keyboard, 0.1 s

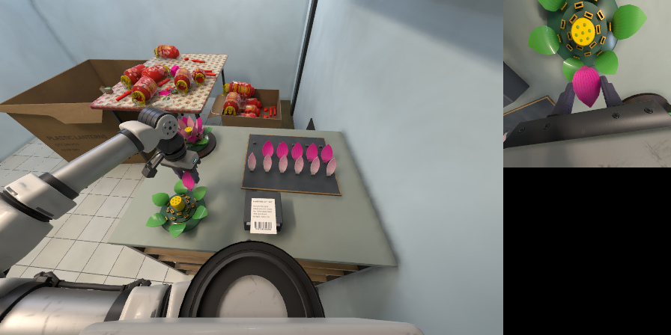R -213 458 340, 2 100 4, -96 0 29, 47. Base. Head 0 50. Camera 568, 0 77 64, 100 0 0

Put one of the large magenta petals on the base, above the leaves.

> a3 f5 s3 x6
